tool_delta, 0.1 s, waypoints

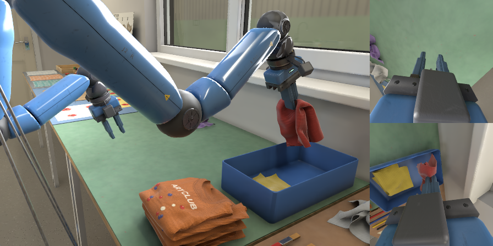R 293 203 782, 38 89 24, 77 -45 45, 3. L -242 362 983, 29 94 19, -80 34 -50, 30. Base. Camera 1209, 0 32 95, 100 0 0

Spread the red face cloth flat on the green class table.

R518499493501500499502 L500501500501500500500 B500500500
